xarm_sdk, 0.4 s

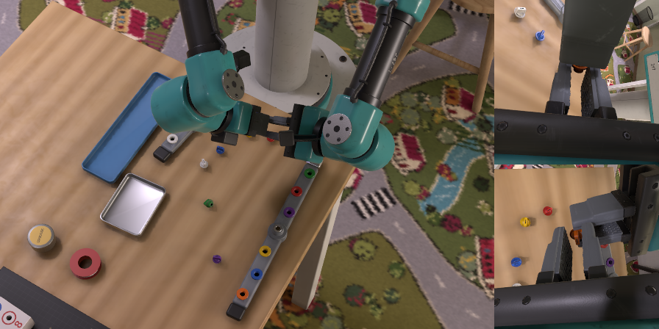R 713 -11 124, -35 62 -71, 36 78 50, 15. L 703 18 101, -32 -85 -42, -86 8 50, 15. Camera 1473 47 1301, -50 -5 -87, -13 99 2
right.set_servo_cartesian([712.9, -11.0, 123.6, 144.5, -29.8, 174.8])
right.set_gripper_position(136)
left.set_servo_cartesian([703.2, 17.8, 101.4, 129.9, -49.6, -52.9])
left.set_gripper_position(137)

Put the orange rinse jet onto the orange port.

right.set_servo_cartesian([712.0, -8.5, 121.0, 144.5, -29.7, 174.8])
left.set_servo_cartesian([703.2, 17.7, 101.2, 129.9, -49.5, -52.9])
left.set_gripper_position(92)
